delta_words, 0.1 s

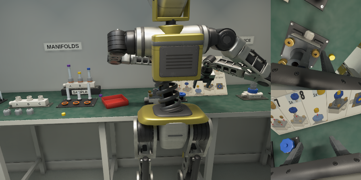R 424 346 1146, 1 85 52, 100 0 -1, 76. L 160 376 1097, 0 100 -1, 26 -1 -97, 28. Base. Camera 451, -1 30 95, 100 3 0

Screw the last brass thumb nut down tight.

L right 0 ccw 30 tipleft 1 open 1 B500500500
